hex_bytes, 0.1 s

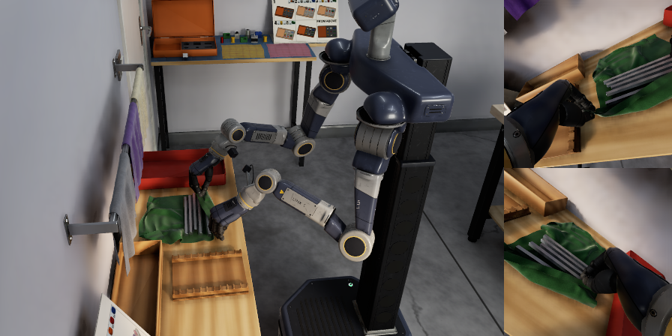R -157 1004 1404, -1 99 -17, -96 -6 -29, 0, tips 14 47 123, 22 53 126, 4 50 125, -12 51 122, -28 53 109. L -87 1005 1206, -16 98 11, 94 12 31, 0, tips 14 -40 125, 22 -51 126, 5 -48 125, -12 -47 121, -28 -49 109. Base. Camera 1057, 1 54 84, 100 -1 0

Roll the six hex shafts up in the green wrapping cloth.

7F37FD8027F27EC828FFF7FA76881980887D8157FE85A8068008598077F3859806800800800800800800FFF800800800800800800800800800800800800800800800800800800
